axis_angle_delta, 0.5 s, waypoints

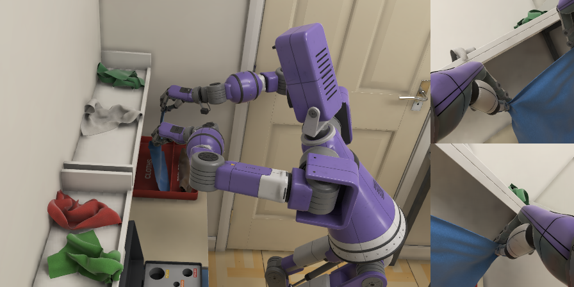R 647 -327 247, 54 -9 -83, 84 1 55, 0, tips 15 39 125, 23 49 125, 8 49 126, -10 43 56. L 620 -137 225, 54 -14 -83, -84 0 -55, 0, tips 15 -41 125, 25 -49 125, 7 -46 125, -10 -43 56. Base. Camera 242 1267 1305, 10 -80 -59, -98 -19 9

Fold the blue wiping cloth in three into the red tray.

right position: -2.6 -0.5 1.8; rotation: 0.04 1.00 0.03 1.0; thumb: 0.2 2.1 -0.8; index: -0.3 -0.9 -0.4; middle: -0.3 -0.9 -0.4; ring: 0.0 -0.1 0.1
left position: -1.8 -0.4 2.0; rotation: 0.19 0.98 0.01 0.9; thumb: 0.2 -2.0 -0.8; index: -0.4 1.0 -0.4; middle: -0.2 0.7 -0.4; ring: 0.0 0.0 0.0
base: 0.0 0.0 0.0
